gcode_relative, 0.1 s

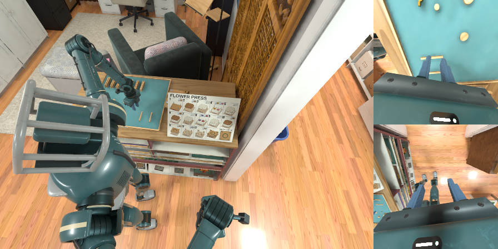R 421 -245 1243, 0 0 -100, -1 -100 0, 58. L 114 497 950, 0 0 -100, 57 82 0, 24. Base. Camera 330 -289 1952, 9 51 -85, 99 -15 1

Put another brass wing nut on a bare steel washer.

T2 G91 G1 X-7.0 Y-2.0 Z-11.1 A-0.2 B0.1 C0.3 S24.0
